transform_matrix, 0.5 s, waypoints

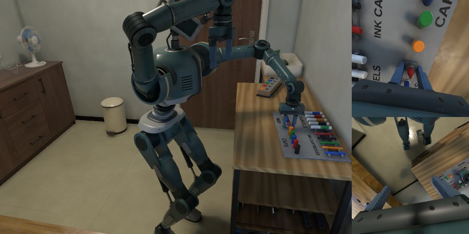R 327 -131 1239, 0 0 -100, 0 100 0, 110. L 520 271 823, 0 0 -100, -92 -39 0, 32. Base. Camera 738 -977 1486, -53 71 -45, 82 58 -5
right matrix: -1.000 0.000 0.000 0.327 0.000 1.000 0.000 -0.131 0.000 0.000 -1.000 1.239; gripper: 0.110
left matrix: 0.390 -0.921 -0.003 0.520 -0.921 -0.390 -0.002 0.271 0.000 0.003 -1.000 0.823; gripper: 0.032
base: 0.000 0.000 0.000

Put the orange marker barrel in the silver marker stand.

left matrix: 0.392 -0.920 -0.003 0.503 -0.920 -0.392 -0.001 0.279 0.000 0.004 -1.000 0.823; gripper: 0.001
